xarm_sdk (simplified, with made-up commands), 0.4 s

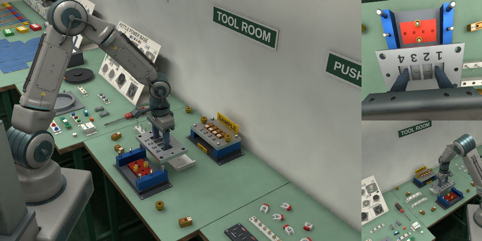R 347 -323 116, 1 0 -100, 72 69 1, 57. Base. Camera -789 -606 943, 83 15 -53, 18 -98 0
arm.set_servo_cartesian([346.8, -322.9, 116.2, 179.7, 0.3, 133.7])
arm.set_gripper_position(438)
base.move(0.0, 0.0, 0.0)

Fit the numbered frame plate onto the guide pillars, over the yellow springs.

arm.set_servo_cartesian([292.0, -265.1, 110.5, 179.9, -0.1, 133.7])
arm.set_gripper_position(360)
base.move(-0.4, 0.0, 0.0)
